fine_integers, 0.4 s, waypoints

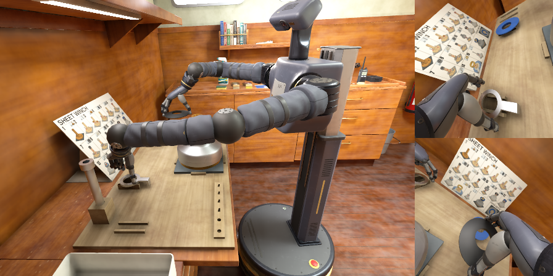R 559 -134 176, 0 6 -100, 100 -6 0, 96, tips 15 -19 120, 22 109 123, 4 110 124, -12 105 121, -28 101 104. L 723 193 65, 0 0 -100, -50 86 0, 96, tips 15 8 124, 24 -102 125, 6 -102 125, -10 -40 66, -21 -39 59. Base. Camera 454 867 510, -4 -90 -43, -100 6 -4
55930,-13391,17615,-22604,-21224,-624,9600,1515,-1851,11968,2160,10877,12290,416,10980,12391,-1239,10526,12130,-2763,10081,10421,72276,19309,6543,8184,-30311,-32,9571,1515,843,12391,2377,-10228,12546,602,-10228,12523,-997,-4016,6611,-2119,-3899,5939,0,0,0

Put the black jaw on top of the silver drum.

51115,-4196,22821,-22624,-20933,-618,9600,1215,-752,12168,2045,9955,12578,475,10259,12498,-1140,10026,12230,-2789,10222,10374,72260,19328,6598,8188,-30316,-28,9600,1514,833,12394,2383,-10242,12576,606,-10209,12524,-1002,-3992,6534,-2090,-3890,5946,0,0,-2
